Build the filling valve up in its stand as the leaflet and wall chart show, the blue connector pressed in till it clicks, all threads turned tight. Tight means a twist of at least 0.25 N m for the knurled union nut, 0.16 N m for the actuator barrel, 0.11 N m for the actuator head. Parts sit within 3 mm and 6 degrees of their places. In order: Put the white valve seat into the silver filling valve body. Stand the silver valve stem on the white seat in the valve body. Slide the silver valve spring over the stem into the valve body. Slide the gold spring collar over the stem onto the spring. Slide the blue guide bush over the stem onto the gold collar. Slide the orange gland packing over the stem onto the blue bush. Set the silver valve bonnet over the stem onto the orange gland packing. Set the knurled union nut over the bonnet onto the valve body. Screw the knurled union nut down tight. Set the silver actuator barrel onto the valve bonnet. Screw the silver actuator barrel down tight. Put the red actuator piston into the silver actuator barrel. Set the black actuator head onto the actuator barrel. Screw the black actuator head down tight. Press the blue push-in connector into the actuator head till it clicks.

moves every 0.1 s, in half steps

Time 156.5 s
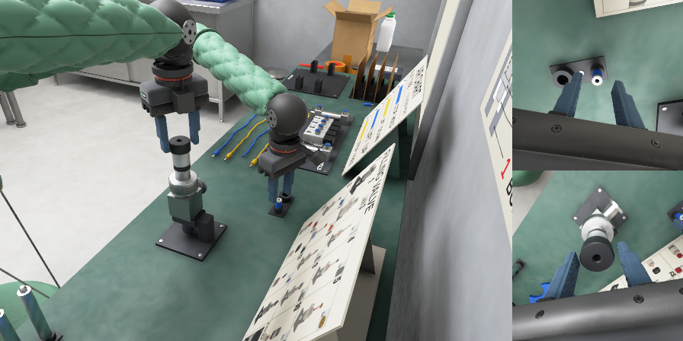C534 R466591407500600500576500565051e399518300 L518637427500600500427500432039e436562523

R496498502500390498500e530552492
R498498500498388500500
R498498500498388500500
R498498502500388500500e526546497
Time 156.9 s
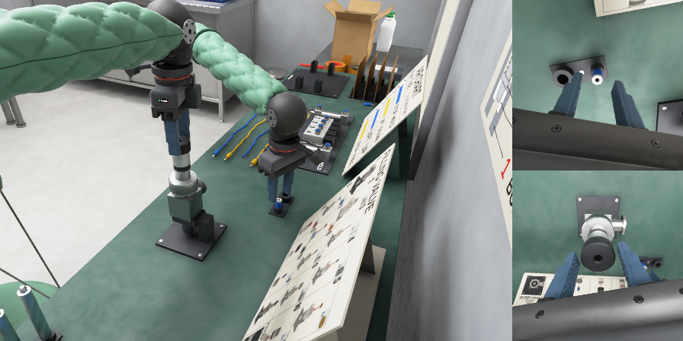C534 R466591407500600500504500600051e403528297 L518637428500600500427500432039e436562523

R498498502500388500500
R496496502500390500500
R498498500500390500500e522544499
R498498500500386500500
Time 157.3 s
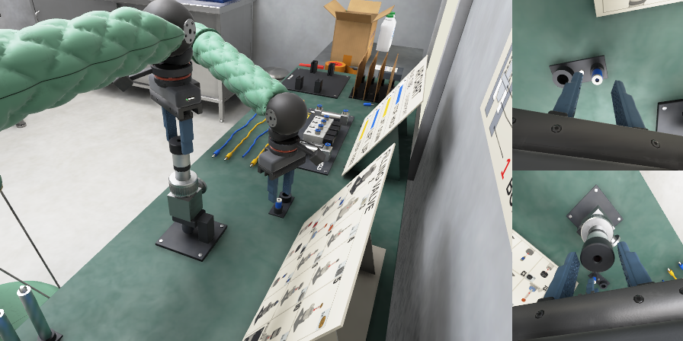C534 R466591407500600500430500571051e406535295 L518637428500600500427500432039e436562523

R498498502500388500500
R496498502500390500500e520540503
R498498502500388500500
R498496502500388500500
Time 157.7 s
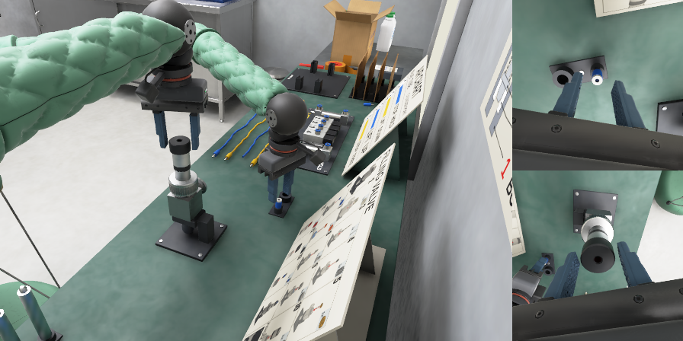C534 R466591407500600500400500507051e409542294 L518637428500600500427500432039e436562523

R498498502500388500500e518538503
R498496502500388500500
R496496502500388498500
R498498502500390498500e516536505
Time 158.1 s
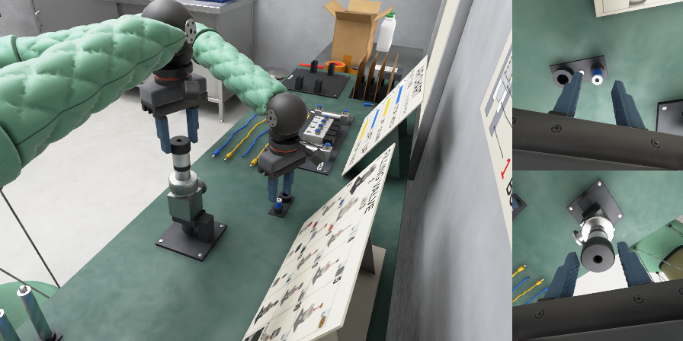C534 R466591407500600500435501424051e411549293 L518637428500600500427500432039e436562523

R498498500498390500500
R498496502498388500500e516530509
R498498502500390500500
R498498502500414500500
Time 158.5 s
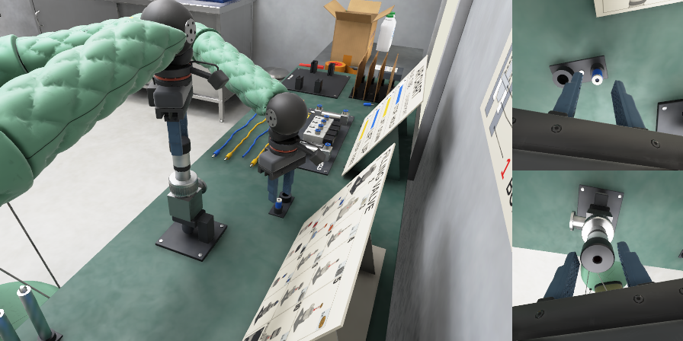C534 R466591407500600500510500400051e413554293 L518637428500600500427500432039e436562523

R496498500500454500500
hold
R498496502
R498496502500502500460
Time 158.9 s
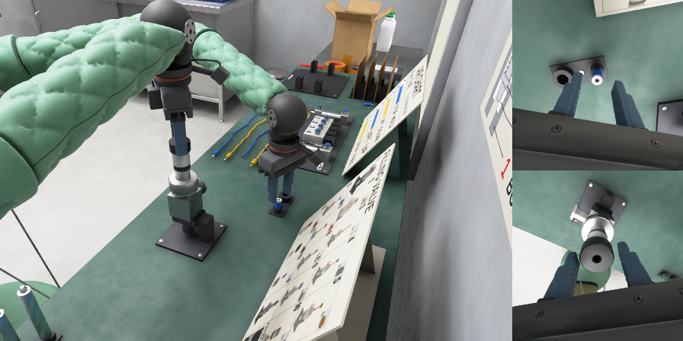C534 R466591407500600500530500404051e414556293 L518637428500600500427500432039e436562523

R498498502500502500460
R498498502500500500460
R498498500498500500490
R498498500500524500490e502496506
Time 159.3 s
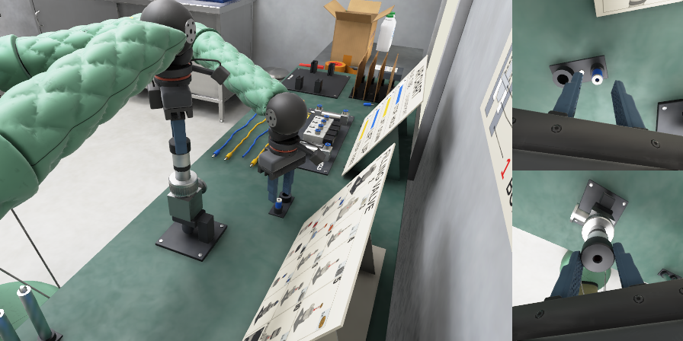C534 R466591407500600500529500404040e414556294 L518637428500600500427500432039e436562523

R498498500500568500490
R498498500500600500500
R498498500500612500500e498482506
R498498500500614500500
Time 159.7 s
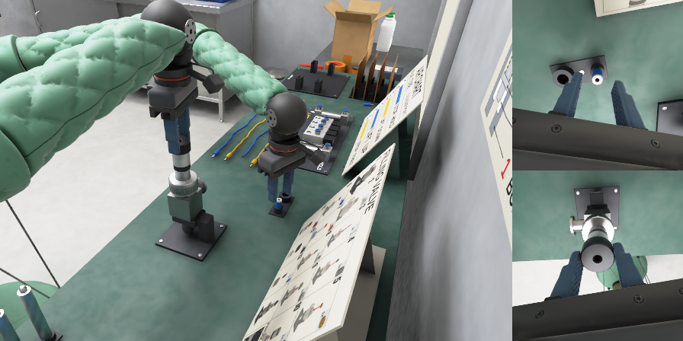C534 R466591407500600500478500403040e412552293 L518637428500600500427500432039e436562523

R498498500500612500500e496476508
R498498500500612500500
R498498500500610500500
R498498500500612500500e499480510
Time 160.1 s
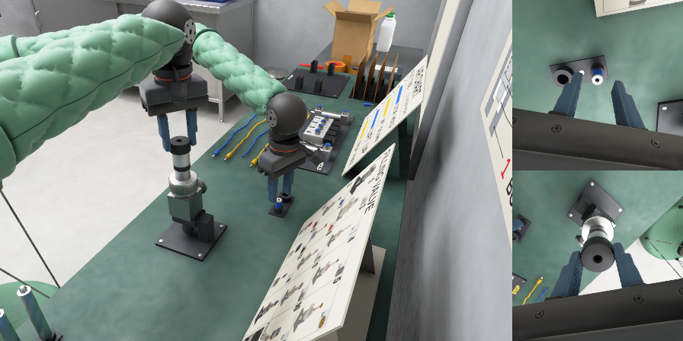C534 R466591407500600500409500459040e410546293 L518637428500600500427500432039e436562523

R498498500500612500500
R498498500500610500500e497476510
R498498500500610500500
R498498500498612500500
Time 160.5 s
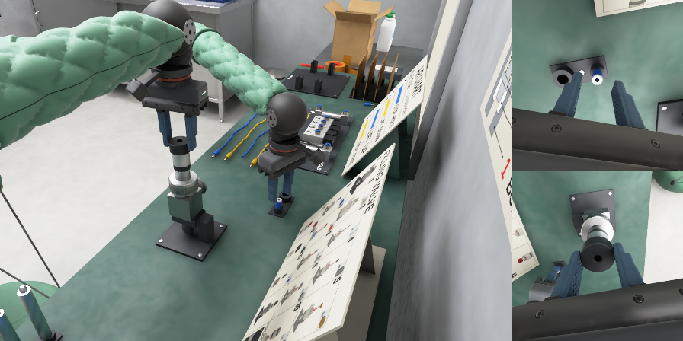C534 R466591407501600501408500539040e408539294 L518637428500600500427500432039e436562523

R498498500500612500500e497472514
R498498500500610500500
R498498500500612500500
R498498500500612502500e495472516
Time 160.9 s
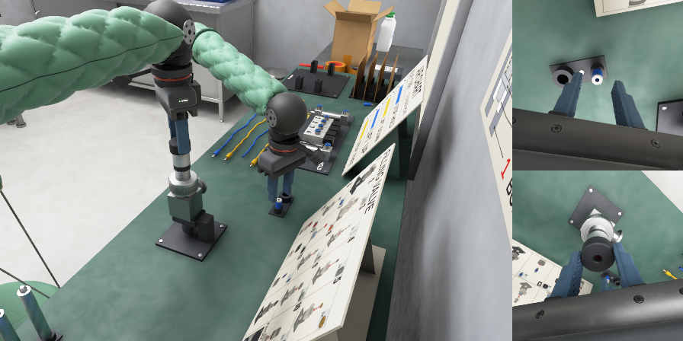C534 R466591407501600500465500594040e405532295 L518637428500600500427500432039e436562523

R498498500500612500500
R498498502500612500500
R498498502500610500500e495470520
R498498502500612500500
